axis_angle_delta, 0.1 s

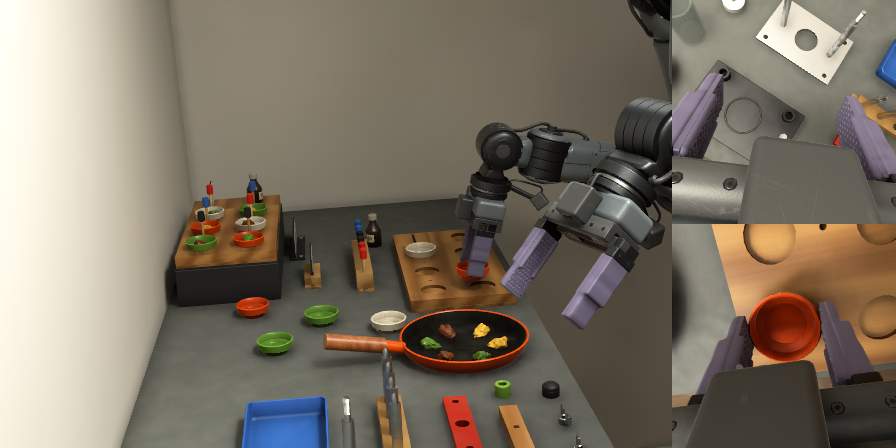R 357 -280 64, 24 -3 -97, -10 -99 0, 56. L 461 383 269, 67 22 -71, 31 -95 0, 94. Base. Camera 792 1320 673, -12 -95 -30, -99 15 -7

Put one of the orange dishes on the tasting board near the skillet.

right position: -1.3 0.4 -0.7; rotation: 0.30 0.72 0.62 0.6; gripper: 5.2
left position: 0.0 0.0 0.0; rotation: 0.53 -0.80 0.27 0.1
base: 0.0 0.0 0.0
